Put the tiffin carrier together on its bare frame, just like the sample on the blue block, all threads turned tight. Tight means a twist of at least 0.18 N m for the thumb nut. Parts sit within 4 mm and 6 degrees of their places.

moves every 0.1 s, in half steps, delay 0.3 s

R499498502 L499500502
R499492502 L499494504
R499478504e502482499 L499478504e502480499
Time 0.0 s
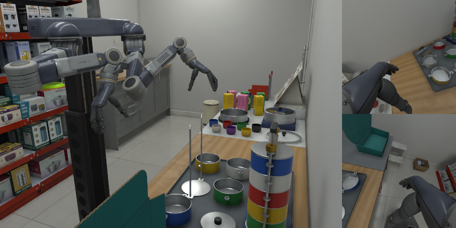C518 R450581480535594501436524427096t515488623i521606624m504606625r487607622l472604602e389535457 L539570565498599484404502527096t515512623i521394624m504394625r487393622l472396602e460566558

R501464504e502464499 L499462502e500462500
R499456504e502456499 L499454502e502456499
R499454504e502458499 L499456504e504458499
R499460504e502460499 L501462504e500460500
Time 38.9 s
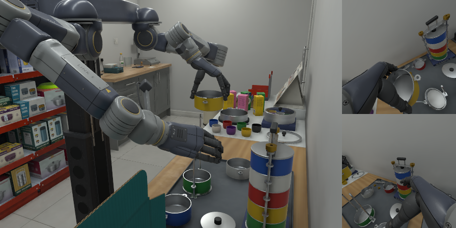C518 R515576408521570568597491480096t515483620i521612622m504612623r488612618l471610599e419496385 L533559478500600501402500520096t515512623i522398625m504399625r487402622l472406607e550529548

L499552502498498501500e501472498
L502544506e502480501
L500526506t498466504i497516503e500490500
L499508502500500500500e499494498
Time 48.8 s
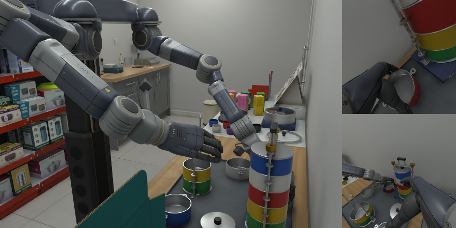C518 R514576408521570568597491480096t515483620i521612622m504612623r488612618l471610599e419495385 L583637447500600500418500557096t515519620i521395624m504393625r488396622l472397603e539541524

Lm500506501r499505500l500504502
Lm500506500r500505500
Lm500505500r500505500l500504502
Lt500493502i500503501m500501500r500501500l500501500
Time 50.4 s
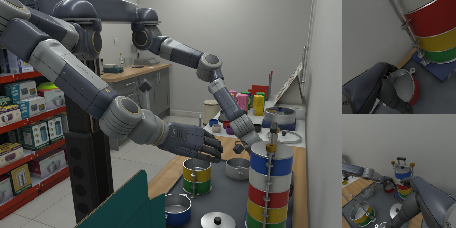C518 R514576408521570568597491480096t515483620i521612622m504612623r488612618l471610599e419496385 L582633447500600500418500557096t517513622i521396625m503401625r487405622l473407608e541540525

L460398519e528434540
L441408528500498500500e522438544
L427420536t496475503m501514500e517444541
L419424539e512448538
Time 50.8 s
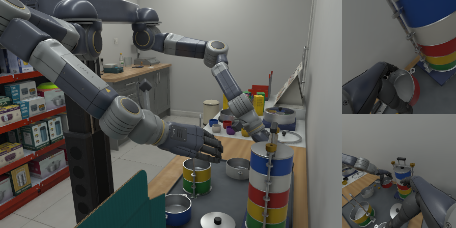C518 R514576409521570568597491480096t515483620i521612622m504612623r488612618l471610599e419495385 L579614448500600500418500557096t517513622i521396625m503401625r487404622l473407608e547527532

L419426539501498502500e508448531
Re506502498 L419426539e505452526
L417426539e502454524
L417426539501498502500e498456515
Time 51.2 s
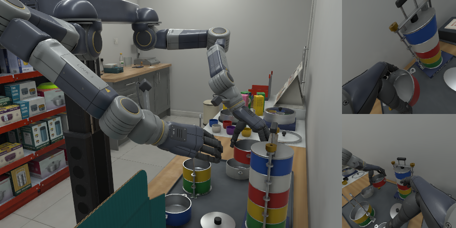C518 R514576409521570568597491480096t515483620i521612622m504612623r488612618l471610599e419496385 L563596455500600499417501556096t516513622i521396625m504400625r487404622l473407608e552514542

L419426539e497458513
L417426539e493456506
L419426537501498502500e491452498
L417432539e490460494
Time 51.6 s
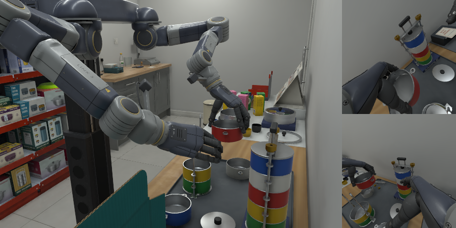C518 R514576409521570568598491480096t515483620i521612622m504612623r488612618l471610599e419496384 L546580463500600499416500554096t516513622i521396625m504400625r487404622l473407608e552503547

L423442536t496476503i498520504m501514500r501505500e491466490
L449490524
L476536511500498500500
L493548504
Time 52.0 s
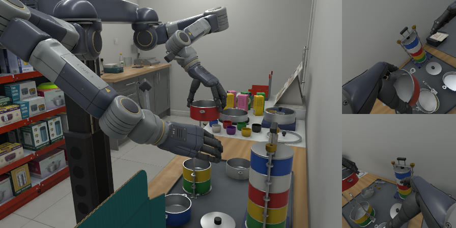C518 R514576409521570568597491480096t515483620i521612622m504612623r488612618l471610599e419495385 L528564471500600499416500553096t516513622i521396625m504400625r487404622l473407608e550494548

L499540502501500502500
L499522502
hold
Lt497477503r501506501
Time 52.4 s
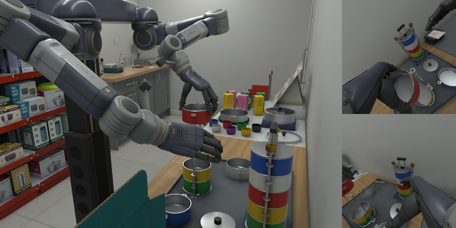C518 R514576408521570568597491480096t515483620i521612622m504612623r488612618l471610599e419495384 L524571473500600499415500553096t515513622i521397625m504400625r487404621l473407608e551496544

hold
hold
hold
L502504501e500496500
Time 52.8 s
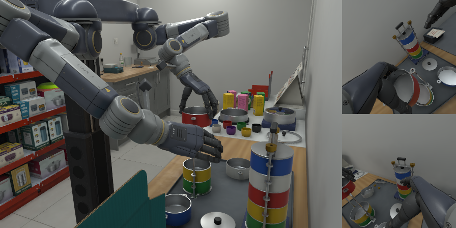C518 R514576409521570568597491480096t515483620i521612622m504612623r488612618l471610599e419495385 L523572473499600499415500553096t515513622i521397625m504400625r487404622l473407608e551498544

L504510501502500499500
L502512501
L499514502t498478503r501505500
L497514503
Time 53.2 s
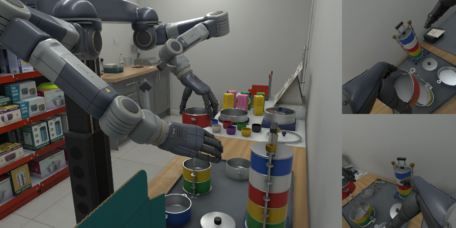C518 R515576409521570568597491480096t515483620i521612622m504612623r488612618l471610599e419495385 L524573473499600500415499553096t515513622i521397625m504400625r487404622l473406608e551498544

L499514502
L499512502
L499510502
L499506504
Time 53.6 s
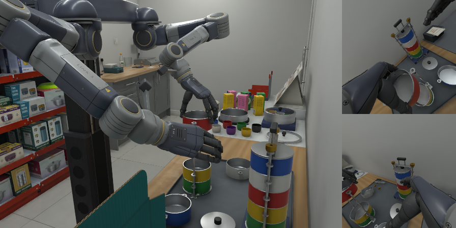C518 R514576409521570568597491480096t515483620i521612622m504612623r488612618l471610599e419495384 L524577473499600501415499553096t515513622i521397625m504400625r487404622l473406607e551500543

L499502504
hold
hold
hold
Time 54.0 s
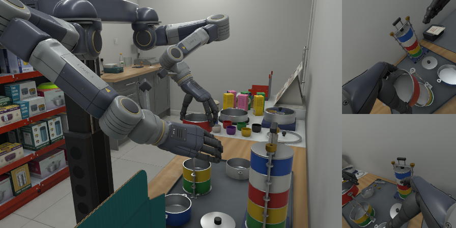C518 R514576409521570568597491480096t515483620i521612622m504612623r488612618l471610599e419495384 L524579473499600500415499553096t515513622i521397625m504400625r487404622l472406607e551501542

L499530502t498479503m501515500r501506501e500518492
L499564502e503534487
L499580502e502546485
Re504502499 L499584502e498556486
L499586504500500500500e496556486
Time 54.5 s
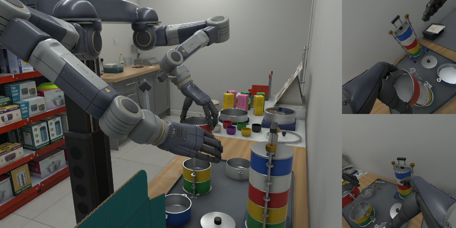C518 R514576409521570568597491480096t515483620i521612622m504612623r488612618l471610599e419495385 L524584473499600501415499553096t515513622i521397625m504400625r487404622l472406607e551503541

L499580504e495550489
L499562502500500500500
L499542502
L499526504
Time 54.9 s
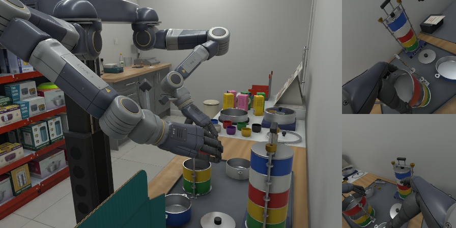C518 R515576408521570568597491480096t515483620i521612622m504612623r488612618l471610599e419495385 L524603473499600501415499553096t516513622i521397625m504401625r487404622l472405607e551515538

L499516504
L499508502
Lt497486503i499514503m501511500r501503500
Lt499495501i499505501m500504500r500501500l500499500
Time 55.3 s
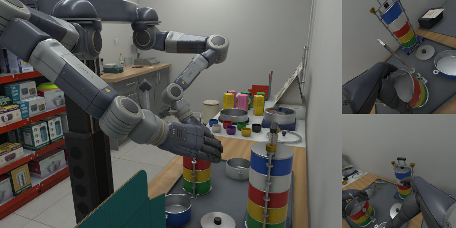C518 R514576409521570568597491480096t515483620i521612622m504612623r488612618l471610599e419495384 L524612473499600501415499553096t516513622i521397625m504401625r487405622l472405607e550523537

Lt500501500i500499500m500499500r500499500
Lt500501500i500498499m500498500r500498500l500498499
Lt500502499i500497499m500497500r500497500l500497499
Lt501501500i500497499m500496501r500495500l500496498
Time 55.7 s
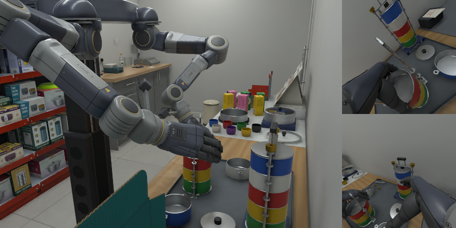C518 R514576409521570568597491480096t515483620i521612622m504612623r488612618l471610599e419495384 L524612473499600501415499553096t515514622i521397625m504400625r487404622l472405607e549523536

Lt500505497i500490495m500490497r500486497l500488493
Lt500503498i500492495
Lt499501499i500494496
Lt500498500i500497498r500497499l499495497
Lt500498501
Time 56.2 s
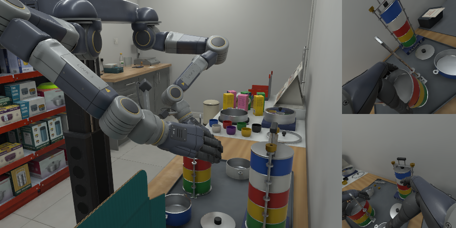C518 R514576409521570568597491480096t515483620i521612622m504612623r488612618l471610599e419495384 L524613473499600501415499553096t516519621i521390623m504394625r487397622l473401605e549524536

Ll499497498
hold
Lt500499500
hold
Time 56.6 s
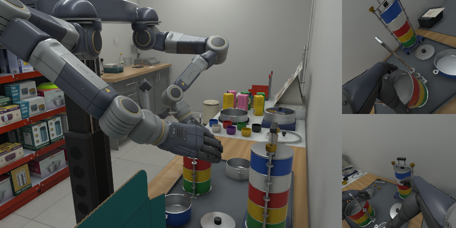C518 R514576409521570568597491480096t515483620i521612622m504612623r488612618l471610599e419495384 L524613473499600501415499553096t515519620i521389622m504388622r487388619l472392600e549524536

L499494502i501495498m500499500r500499499
L501472502t500501500e504476499
L501448502e507460502
L499436502i500499499e506458509
L505436503500496500500e505460511
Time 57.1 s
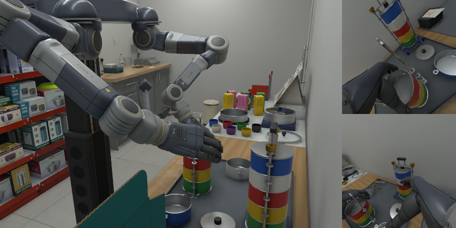C518 R514576409521570568597491480096t515483620i521612622m504612623r488612618l471610599e419495384 L524612473499600501415499553096t515517620i521388622m504388622r487388619l472390599e549523536

L536452503500490500500i500502500e506466523
L569476502500484500500i500502501e507474533
L597504505500482500500e507486540
Re504502499 L611528511499482498500i500501500e505502540
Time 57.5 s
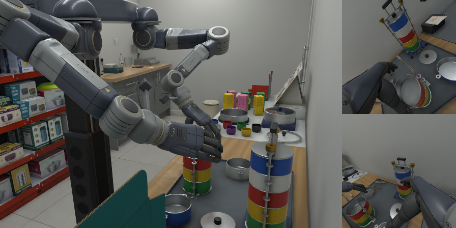C518 R514576409521570568597491480096t515483620i521612622m504612623r488612618l471610599e419495384 L526598473499600501414499551096t515519620i521386620m504387622r487387618l472390598e551514538

L608538533499480498500e504510546
L600538554499480498500e503512555
L585536574499482498500e500514568
L570538589498482499500e496514569
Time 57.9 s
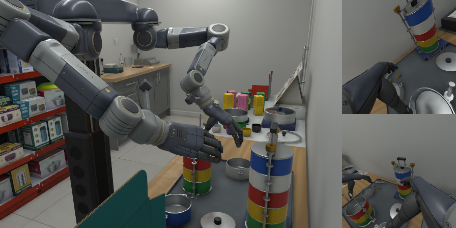C518 R515576409521570568597491480096t515483620i521612622m504612623r488612618l471610599e419496385 L548601475499600501408499538096t515519620i521388621m504387622r487387618l472390598e552511546

L556548582498482499500e494522553
L541556566500484500500e491540544
L521554538500488500500e488560530
L504548514e490554509
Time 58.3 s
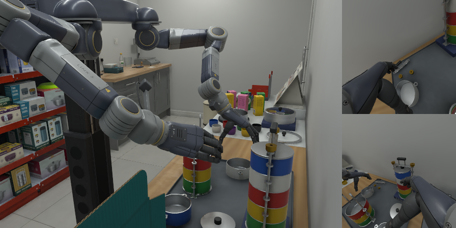C518 R514576409521570568597491480096t515483620i521612622m504612623r488612618l471610599e419496384 L566610491500600500403500525096t515518620i521388621m504387622r487387618l472390598e552514561

L498526501e495530497
L498506499e499510496
hold
hold
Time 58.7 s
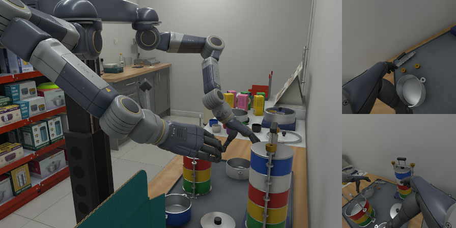C518 R515576409521570568597491480096t515483620i521612622m504612623r488612618l471610599e419495385 L570621498500600500402499518096t515518620i521388621m504387622r487387618l472390598e550524567

hold
L499500502
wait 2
L499518502500498500500
L497538503
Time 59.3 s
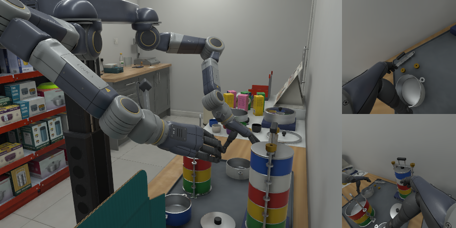C518 R514576409521570568597491480096t515483620i521612622m504612623r488612618l471610599e419496385 L570622498500600500402500518096t515518620i521388621m504387622r487387618l472390598e549525567

L497548503e488546495
L499548502e483552505
L499538502
L499526502499498498500
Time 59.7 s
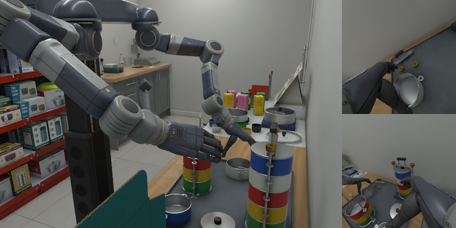C518 R514576409521570568597491480096t515483620i521612622m504612623r488612618l471610599e419496385 L570627498500600500401500517096t515518620i521388621m504387622r487387618l472390598e549529566

L499518502
L498516501
hold
L499502502t500496502i500503502m500505502r500503502l501508505
